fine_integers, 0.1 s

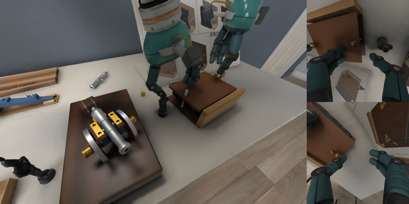R 541 -87 73, -1 1 -100, 100 5 -1, 55, tips 0 -36 145, 12 35 146, -12 36 146. L 421 26 51, 19 -25 -95, -57 76 -31, 59, tips 0 37 146, 12 -40 147, -12 -39 146. Base. Head 15 45. Camera 185 21 225, 68 18 -71, 26 -97 0
54078,-8733,7286,-21544,-22671,-69,5474,0,-3614,14521,1151,3549,14643,-1151,3590,14642,42099,2572,5097,-9518,28507,-4565,5932,0,3704,14585,1152,-4018,14701,-1151,-3859,14643,0,0,0,2630,7870

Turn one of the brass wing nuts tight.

53019,-9434,7086,-21496,-22692,-5,5489,0,-3553,14491,1151,3618,14629,-1151,3617,14643,41944,2884,3455,-9703,28808,-3881,4359,0,3684,14584,1152,-3018,14701,-1151,-3273,14845,7,-18,1,2650,7854
